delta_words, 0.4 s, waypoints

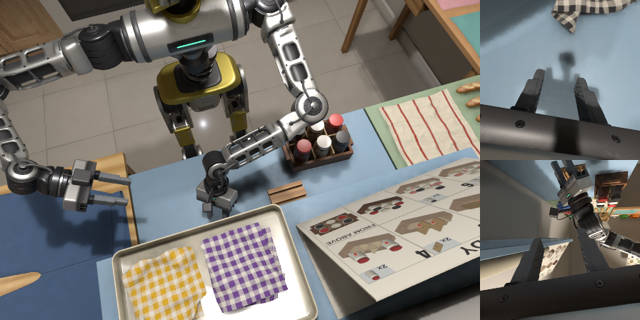R -308 716 225, 89 45 -3, -8 22 97, 46. L -106 946 211, -5 88 -47, -91 16 39, 42. Base. Camera 1849, -4 92 39, 100 4 0

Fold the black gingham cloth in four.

R left 9 down 81 away 20 tipaway 15 ccw 13 tipright 19 L left 30 down 22 near 58 tipnear 3 ccw 10 tipleft 9
